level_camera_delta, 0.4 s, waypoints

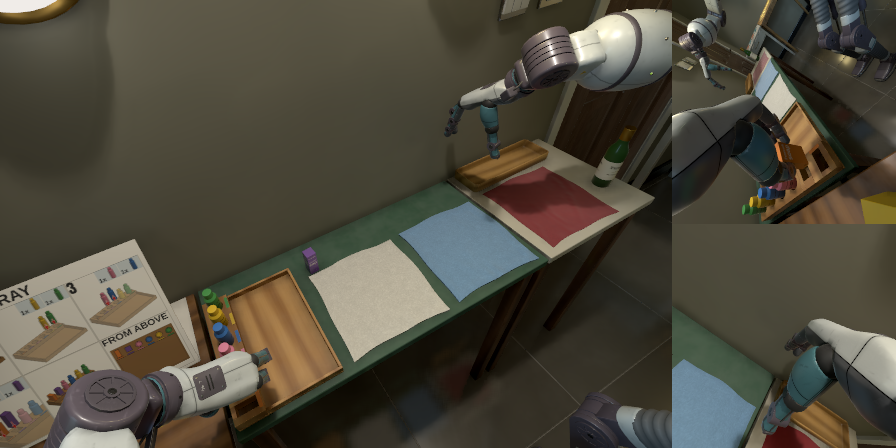R 297 501 770, 0 100 0, -55 0 84, 119, tips 21 -14 152, 30 130 154, 6 130 155. L -231 601 230, -19 91 38, -89 0 -45, 35, tips 21 -27 153, 30 -82 155, 5 -82 155. Base. Camera 718, -7 70 71, 99 10 0

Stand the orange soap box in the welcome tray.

R499501500500499500500i500500500 L496526484500500500486t501485497i500511497m500505498 B500500500
